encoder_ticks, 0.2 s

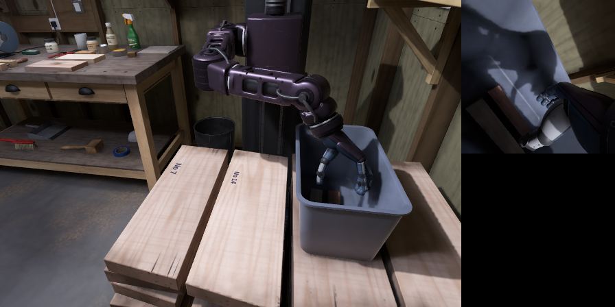R joints 87 0 -89 68 83 -54 -26, 550 176 893, 32 -11 -94, 3 99 -10, 66, tips 13 0 104, 18 79 105, 3 79 105, -11 79 102, -23 79 90. Torso joints 587. Camera 1044 52 1262, -83 -18 -53, -19 98 -3
3033,2047,1031,2820,2987,1434,1750,66,13,0,104,18,79,105,3,79,105,-11,79,102,-23,79,90,587

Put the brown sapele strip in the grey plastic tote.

3056,2114,1102,2879,3051,1445,1719,66,13,0,104,18,79,105,3,78,105,-10,79,102,-23,80,90,585
